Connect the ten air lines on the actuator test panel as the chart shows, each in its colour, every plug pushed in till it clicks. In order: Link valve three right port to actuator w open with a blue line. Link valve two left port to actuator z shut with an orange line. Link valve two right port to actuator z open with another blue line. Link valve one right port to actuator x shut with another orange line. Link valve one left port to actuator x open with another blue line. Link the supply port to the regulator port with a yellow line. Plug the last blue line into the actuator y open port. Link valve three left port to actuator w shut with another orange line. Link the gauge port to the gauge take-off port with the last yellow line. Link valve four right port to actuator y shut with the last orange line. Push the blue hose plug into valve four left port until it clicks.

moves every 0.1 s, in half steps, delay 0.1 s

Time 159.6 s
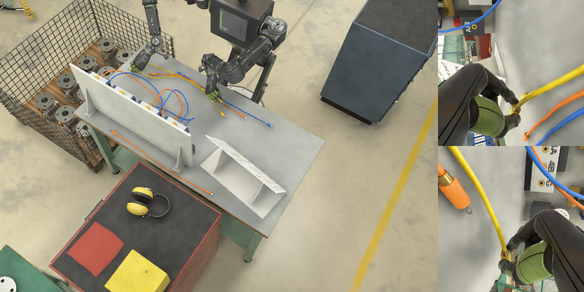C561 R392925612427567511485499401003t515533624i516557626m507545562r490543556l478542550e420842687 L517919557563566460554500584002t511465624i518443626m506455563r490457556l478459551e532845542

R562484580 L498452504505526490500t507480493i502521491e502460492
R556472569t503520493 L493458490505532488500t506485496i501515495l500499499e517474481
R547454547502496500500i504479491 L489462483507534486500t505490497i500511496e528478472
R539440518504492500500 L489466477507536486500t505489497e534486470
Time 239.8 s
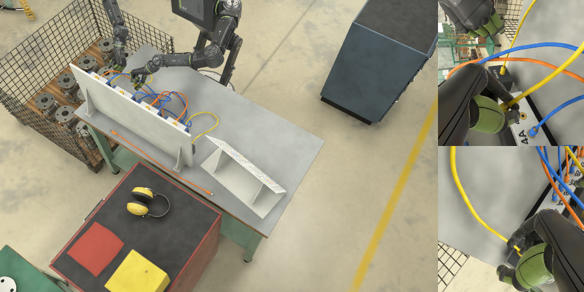C561 R366912599430564470561533428017t515524624i515569626m507543574r490541565l479539559e359841694 L403904559469574441583491445000t513460624i517449625m507455563r490457556l478458551e506837560

R515466525480530491500 L439524477t503492498
R515462521480530491500 L442522505500500500500t504490497i502511496
R515460521480530493500 L447520523t503488496i502513495
R517462521480530493500 L450512529t503485495i503515494
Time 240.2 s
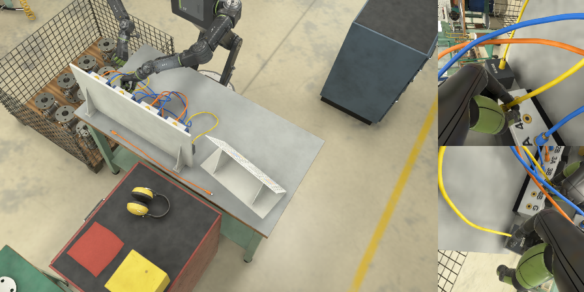C561 R369906605428565476545517412017t515524624i515569626m507544574r490540566l479539559e360844701 L390910554469575442583491445000t513460624i517450625m507455563r490457556l478458551e492837566

R519474521482528493500 L465506522t503483493i503516492e462526526
R519484523484526493500e500506500 L479502511t504485494i503514494e479522517
R517494519488518495500 L492500504t503489497i502509497
R511498511492510500500 Lt503490497i501507497
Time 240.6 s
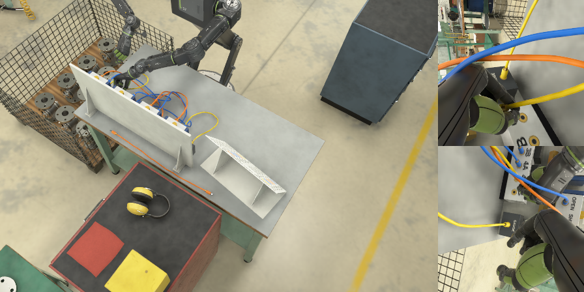C561 R372901610428567483526503403017t515524624i515569626m507544574r490540566l479539559e360845703 L381912558470575441583491445000t513460624i517452625m507455563r490457556l478458551e484842572

hold
R504500502500502500500
L504498502
hold
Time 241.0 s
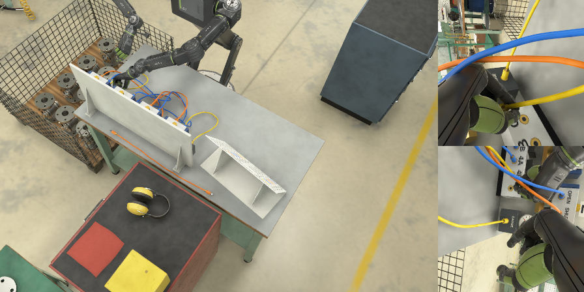C561 R373901611427567484521499402017t515524624i515569626m507544574r490540566l479539559e360846703 L380912558469575442583491445000t513460624i517450625m507455563r490457556l478458551e483842572

Lt503491497
Lt503497498i501502499m500501503r500501502l500501501
Lt502508500i499490501m500502507r500503506l500501503
Lt502515501i498482501m500501507r500502508l501503506
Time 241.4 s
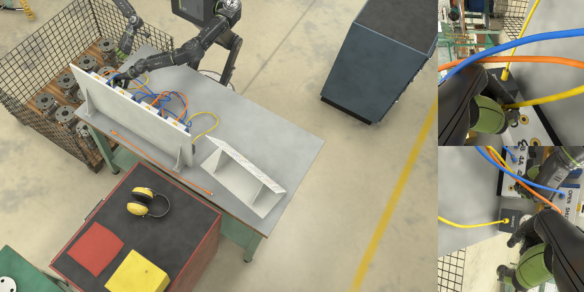C561 R373901611428567484521500402017t515524624i515569626m507544574r490540566l479539559e360846703 L380912558469575442583491445000t513460624i517450625m507455563r490457556l478459551e483842572

Lt501514501i498482501m500500506r500501507l501502507
Li499489500m500500502
Lm500500502r500500502
Lm499500502r500500501
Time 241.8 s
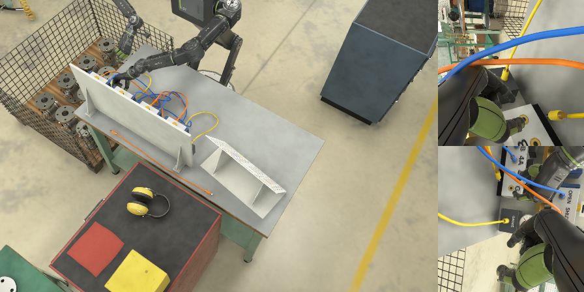C561 R373901611428567484521500402017t515524624i515569626m507544574r490540566l479539559e360846703 L380912558469575442583491445015t515474625i515432626m507456571r490459565l479461558e483842572

Lt500501500
Lm500500502
hold
hold
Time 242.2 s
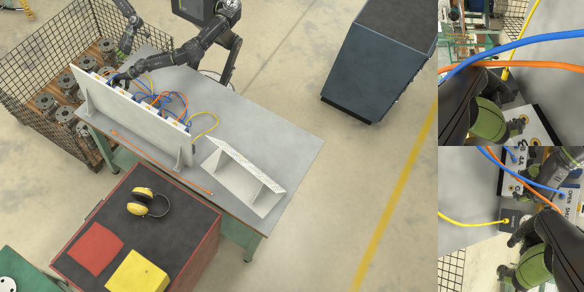C561 R373901611428567484521500402017t515524624i515569626m507544574r490540566l479539559e360846703 L380912558469575442583491445017t515475624i515431626m506456573r490459566l479461559e483842572

hold
L510498501
L518496497
L533492488
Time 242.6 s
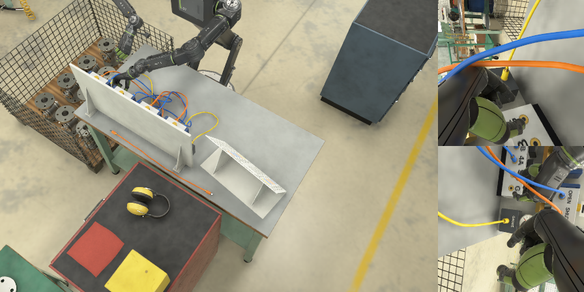C561 R373901611428567484521500402017t515524624i515569626m507544574r490540566l479539559e360846703 L381912558469575441583491445017t515476624i515431626m507457574r490459566l479461559e484842572

L547488483
L563478482
L575468490
L581466517500498500500
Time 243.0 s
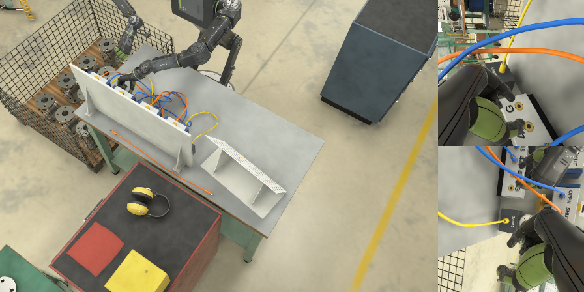C561 R373901611428567484521500402017t515524624i515569626m507544574r490540566l479539559e360846703 L390910555469575441583491445017t515476624i515431626m507457574r490459566l479461559e493839566

L579470549500496500500
L570476568504486500500
L558482573506476502500
L550488577508468502500e514532499
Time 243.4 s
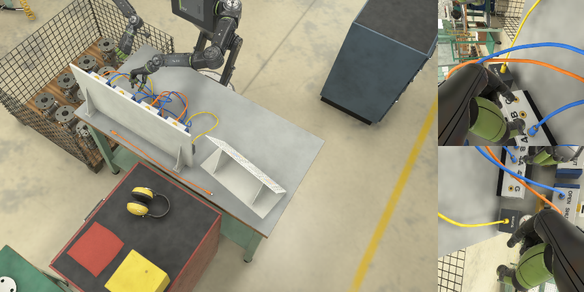C561 R373901611428567484521500402017t515524624i515569626m507544574r490540566l479539559e360846703 L406903562471575441586492449017t515476624i515431626m507457574r490459566l479461559e508840559

L542490578510464501500e488528507
L531498582512462501500e469532514
L523510583512462503500e455538521
L515522583510462503500e442546531
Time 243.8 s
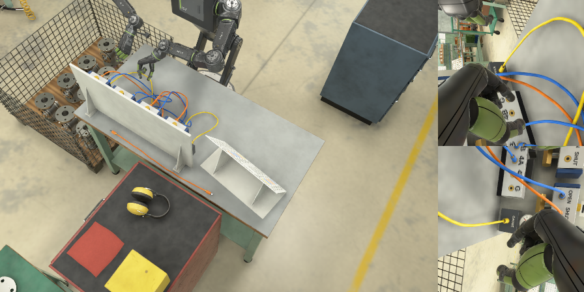C561 R373901611428567484521500402017t515524624i515569626m507544574r490540566l479539559e360846703 L415902579485579441596497472017t515476624i515431626m507457574r490459566l479461559e508847560

L508532579510462501500
L500546568510464501500
L493556552510464503500
L488558533510468503500
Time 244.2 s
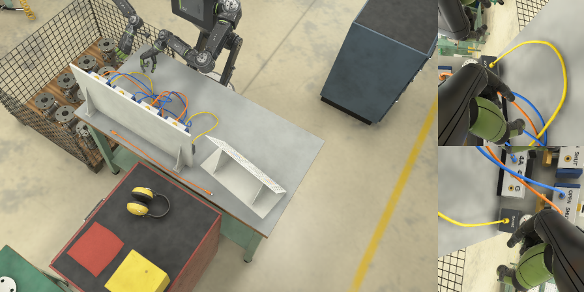C561 R373901612428567484521500402017t515524624i515569626m507544574r490540566l479539559e360846703 L416909595500583445600499499017t515476624i515431626m507457574r490459566l479461559e495858568

L485550513508474500500
L490534501504484500500
L494518498502492500500
L498506496
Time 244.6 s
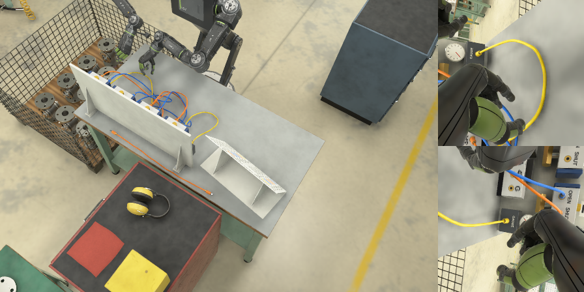C561 R373901611428567484521500402017t515524624i515569626m507544574r490540566l479539559e360846703 L414920600509586451598500518017t515476624i515431626m507457574r490459566l479461559e490868576

hold
hold
hold
L504506504500496502500t500497499i500503499
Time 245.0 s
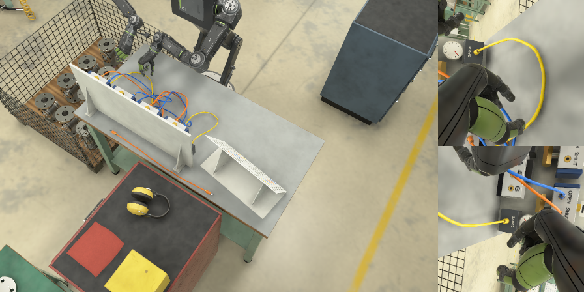C561 R373901611428567484521500402017t515524624i515569626m507544574r490540566l479539559e360846703 L413921599510587451598500519017t515476624i515431626m507457574r490459566l479461559e489868577

L506514506500490502500t501492498i501508498m500500499r500500499l500499499
L506524508500486500500t500498500i500502500m499500500r500501500l500500501e487512517
L506528508500486500500t500496499i500504499m500500499r500500499l500500499
L506528506500492500500t500493499i500506499m500500497r500500497l501500497
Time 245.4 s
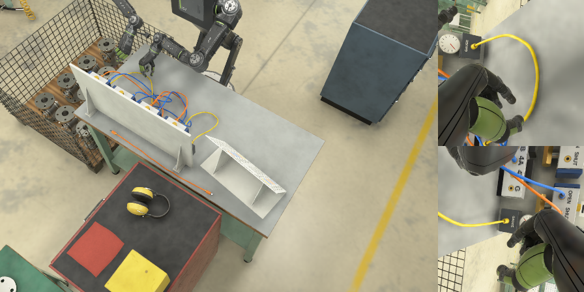C561 R373901611428567484521500402017t515524624i515569626m507544574r490540566l479539559e360846703 L414925600513587452596500527010t515471624i516435625m506457573r490460565l478461559e488870579

L504524502t500501500i499500500m500500501r500500501l501500500
L502518500t500499500i500502500m500500501r500500501l500500501
L502512502t499505501i499496501m500500502r500500502l500500502
Lm500500501r500500501l500500501
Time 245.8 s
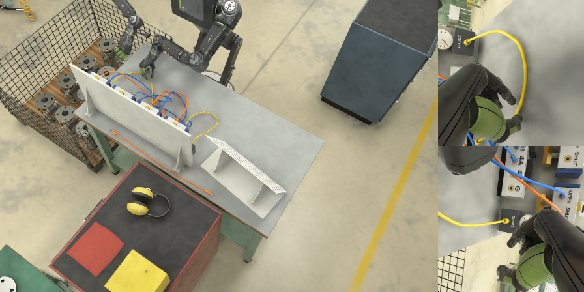C561 R373901611428567484521500402017t515524624i515569626m507544574r490540566l479539559e360846703 L414931601515587452596500529007t515469623i516438624m506457573r490460565l479461559e488873581

L502500500t500502501
Lt500496501i500503501
hold
Lt501495500i501505500
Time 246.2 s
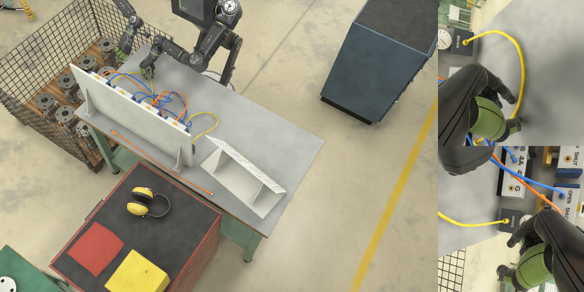C561 R373901611428567484521500402017t515524624i515569626m507544574r490540566l479539559e360846703 L414931601514587452596500529008t515470625i515436626m506457574r490460566l479461559e488873581

L504498500500498500500t501496499i501505499
Lt500493498i501508498m500500498r500500498l500499498
Lt500495499i500505499m500500497r500500497l501500497
Lt500496499i500504499m500500497r500500497l501500497
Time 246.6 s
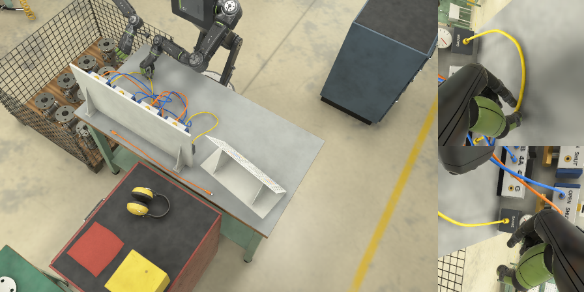C561 R373901611428567484521500402017t515524624i515569626m507544574r490540566l479539559e360846703 L414931601515587452595500530000t515463623i516443625m506457573r490460565l478461558e488874581

L510498503t500497499i500503499m500500497r500500497l501500498
L518498505500502500500m500500497r500500497l500500498
L533498510m500500497l500499498
L545498515500502500500t500499500i500501500m500500497r500499498
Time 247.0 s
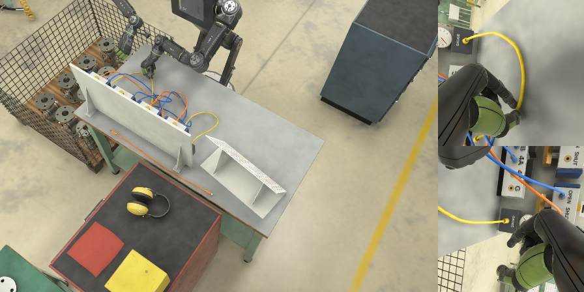C561 R373901611428567484521500402017t515524624i515569626m507544574r490540566l479539559e360846703 L416931602514587452596500529000t515462623i516444625m507457569r490460561l479461555e489874581

L553498517500504500500
L555498517
L555500515i500502499m500500501e521504489
L557500511498498500500r500500501e519504491
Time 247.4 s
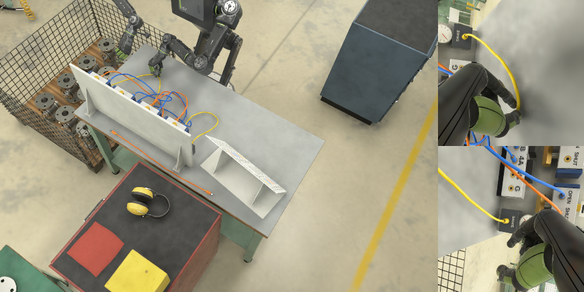C561 R373901611428567484521500402017t515524624i515569626m507544574r490540566l479539559e360846703 L427931605513587452596500527000t515462623i516443625m507456567r490459560l479460554e494876578

L560500505496492498500t499500500i501502499m500500502l500500501e520508493
L564500502496488498500t500504501i500499500m500502504r500502504l501502503e522512497
L568500498494486496500t500504501i500502500m500502504l501502503e522512497
L568502496494486496500m500501503r500501503l500501503
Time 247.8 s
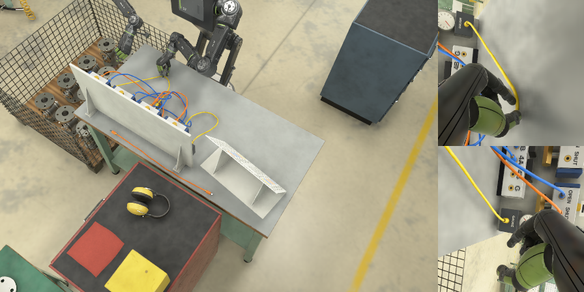C561 R373901611428567484521499402017t515524624i515569626m507544574r490540566l479539559e360846703 L439931606516585451594501533002t515463624i515435627m507458571r490460563l479461556e499877576

L566504494494484496500i501509498m500499502r500500502
L567506490494482494500i502514497
L565506484494482494500i503519496r500499501l500500501
L557506481494482494500m499499501r500499501e510496493
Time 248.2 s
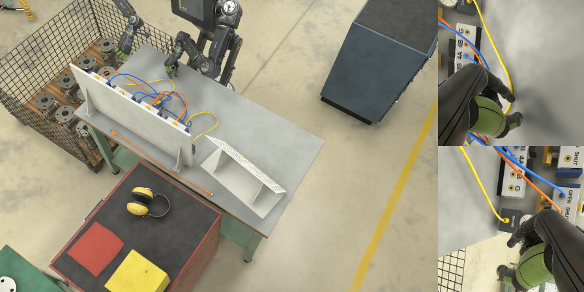C561 R373901612428567484521500402017t515524624i515569626m507544574r490540566l479539559e360846703 L453931604524583449590500543002t515465624i515439626m507457573r490461565l478461558e504880576

L539500484496484496500i500501500e445430477
L535500478494484496500i499496501e421402476
L536500472492484494500i499495501e451432487
L540500474494482494500e472456494
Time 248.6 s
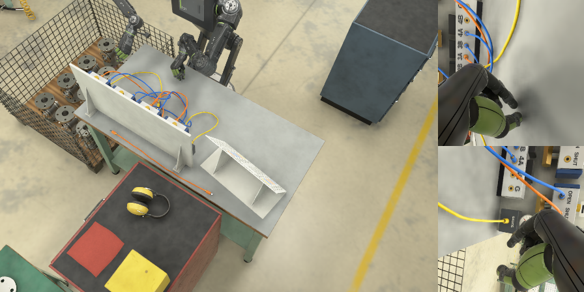C561 R373901611428567484521500402017t515524624i515569626m507544574r490540566l479539559e360846703 L462931600532580449584500554000t515465624i516444625m506456574r490460566l478462559e498869572

L541500476494482496500i499497501e474460497
L533500482494486496500e480470497
L521498489e490484499
L510498495498496498500i500499500e496494500
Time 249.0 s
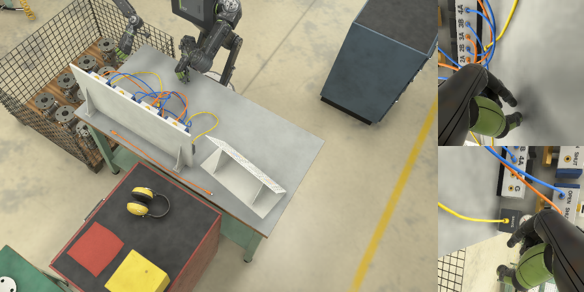C561 R373901611427567484521500402017t515524624i515569626m507544574r490540566l479539559e360846703 L469931595540577450578500562002t515465624i516441626m506456574r490460566l478462559e493861571

Le498498500
Li500500499
hold
hold
hold
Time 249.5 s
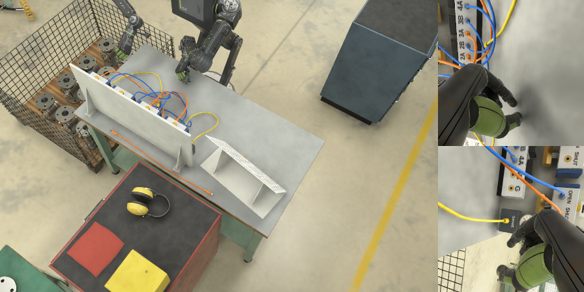C561 R373901611428567484521500402017t515524624i515569626m507544574r490540566l479539559e360846703 L470931595541576450577500563002t515465624i516441625m506456574r490460566l478462559e492860571

L502500502i500500501
L500500502
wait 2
Lt500501500i500498500
L496494502502504502500t500508500i499491499
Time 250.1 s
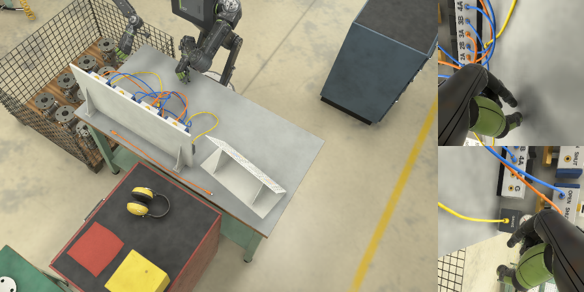C561 R373901611428567484521500402017t515524624i515569626m507544574r490540566l479539559e360846703 L469931595541576450577500563001t515465624i516442626m506456574r490460566l478462559e492860571

L488486503504506502500i499489499
L472476502504510504500i499492500
L456470504506516504500t500502500i500498500
L438474504508520504500
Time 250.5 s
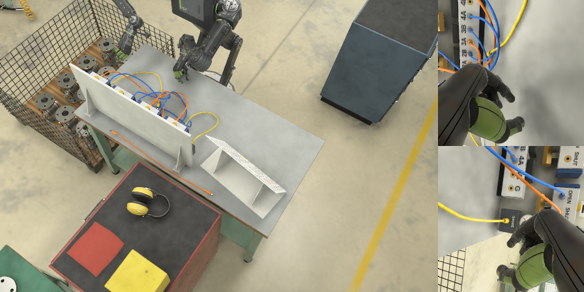C561 R373901611428567484521500402017t515524624i515569626m507544574r490540566l479539559e360846703 L465928596536578450581500559014t515473624i515432625m506456574r490460566l478462559e492858570

L424482504510522505500i500502500e482458499
L418490501510524505500e486466499
L416492501510526507500e504494496
L420492501510524507500e518520493
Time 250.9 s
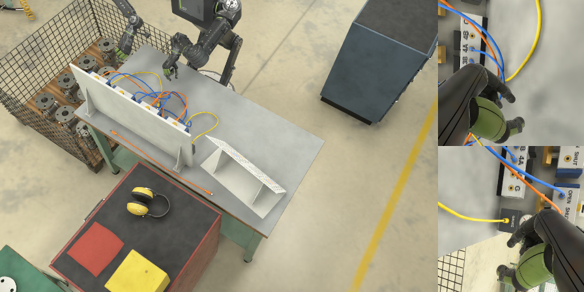C561 R373901611428567484521500402017t515524624i515569626m507544574r490540566l479539559e360846703 L447925596526583450590499544013t515473624i515434625m506456574r490460566l478462559e488850570

L428492500510522505500e514516495
L446496501508516504500
L466496500506510504500e506506498
L484496501502506504500e508510498
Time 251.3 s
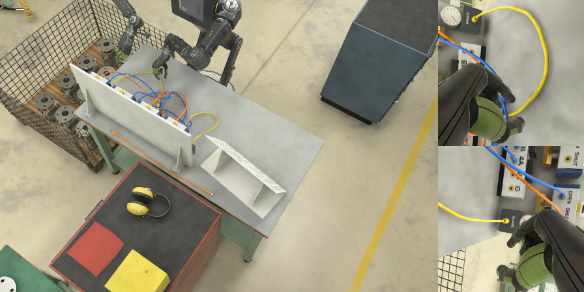C561 R373901611428567484521500402017t515524624i515569626m507544574r490540566l479539559e360846703 L432924596516586452595499531013t515473624i515434625m506456574r490460566l478462559e490852569

L498498500500502502500
hold
hold
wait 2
L502510500500504500500
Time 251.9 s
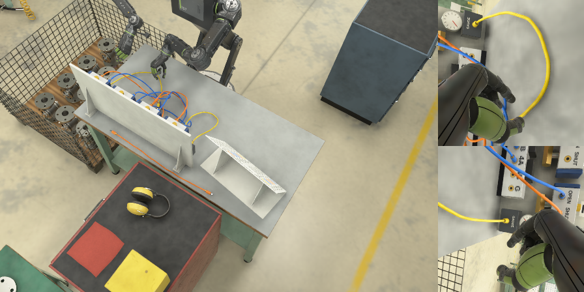C561 R373901611428567484521500402017t515524624i515569626m507544574r490540566l479539559e360846703 L431924596515587452596500530013t515473624i515434625m506456574r490460566l478462559e491853569

L502520498500506500500e514524499
L502528496e520540501
L504528498500502500500
L502522500
